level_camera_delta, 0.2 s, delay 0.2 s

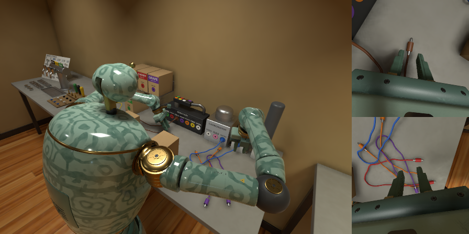R 319 529 612, 8 97 23, 96 -1 -29, 29. L -32 667 975, 48 86 -16, -32 0 -95, 29. Base. Camera 732, 2 51 86, 100 -4 0

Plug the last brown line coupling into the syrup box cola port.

R500500500 L521541493499500496500 B500500500
